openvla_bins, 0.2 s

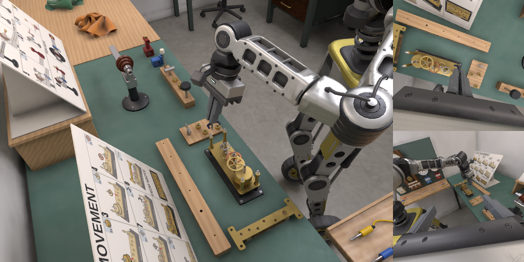R 81 -463 888, 11 92 -38, -99 11 -3, 110. L 39 -35 767, -17 77 62, -52 -60 60, 4. Base. Camera 1536, -6 -68 -73

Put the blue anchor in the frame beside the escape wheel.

128 128 128 128 128 128 255 141 140 137 129 129 130 0 128 128 128
